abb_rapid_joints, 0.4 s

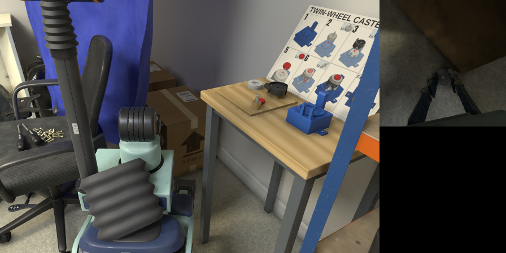R joints -1 116 1 39 13 -2 -14, 646 23 47, 46 2 -89, 4 -100 0, 32. Torso joints 11. Base. Camera -733 -148 1250, 85 -1 -52, 0 -100 2
MoveAbsJ [-1.5,115.7,1.4,39.2,12.8,-2.0,-14.5], vmax, fine, tool0;
g_MoveTo 32.4;
Set_torso [10.5];
Set_base [0.0,0.0,0.0];

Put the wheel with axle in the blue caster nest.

MoveAbsJ [-1.5,115.7,1.3,39.1,12.8,-1.9,-14.4], vmax, fine, tool0;
g_MoveTo 0.4;
Set_base [0.1,0.1,0.0];
